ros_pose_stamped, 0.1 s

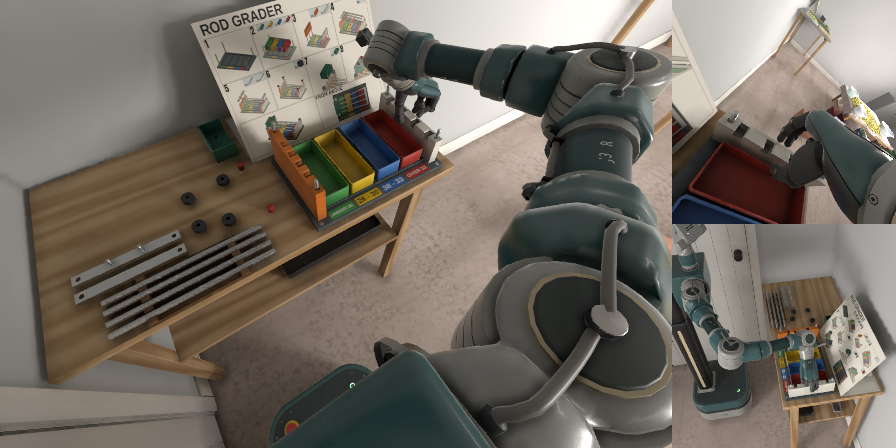R 528 -513 82, 0 -4 -100, -2 -100 4, 34, tips 15 22 125, 24 71 125, 7 71 125, -10 40 66, -22 39 60. Base. Head -32 59. Camera 111 -42 562, 44 -27 -86, -53 -85 0
pose: {position: {x: 0.5276, y: -0.5125, z: 0.0815}, orientation: {x: 1.000, y: -0.009, z: 0.001, w: 0.019}}
gripper: {position: 0.0340}
thumb: {thumb_x: 0.0145, thumb_y: 0.0219, thumb_z: 0.1247}
index: {index_x: 0.0237, index_y: 0.0707, index_z: 0.1249}
middle: {middle_x: 0.0067, middle_y: 0.0711, middle_z: 0.1248}
ring: {ring_x: -0.0099, ring_y: 0.0401, ring_z: 0.0661}
little: {little_x: -0.0216, little_y: 0.0391, little_z: 0.0596}
base: {forward: 0.0000, left: 0.0000, turn_left: 0.000}
head: {pan: -0.559, tilt: 1.022}

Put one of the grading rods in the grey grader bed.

pose: {position: {x: 0.5204, y: -0.5195, z: 0.1073}, orientation: {x: 1.000, y: -0.009, z: 0.001, w: 0.019}}
gripper: {position: 0.0335}
thumb: {thumb_x: 0.0146, thumb_y: 0.0219, thumb_z: 0.1247}
index: {index_x: 0.0238, index_y: 0.0708, index_z: 0.1248}
middle: {middle_x: 0.0068, middle_y: 0.0710, middle_z: 0.1248}
ring: {ring_x: -0.0099, ring_y: 0.0401, ring_z: 0.0659}
little: {little_x: -0.0215, little_y: 0.0389, little_z: 0.0589}
base: {forward: -0.0001, left: 0.0000, turn_left: 0.000}
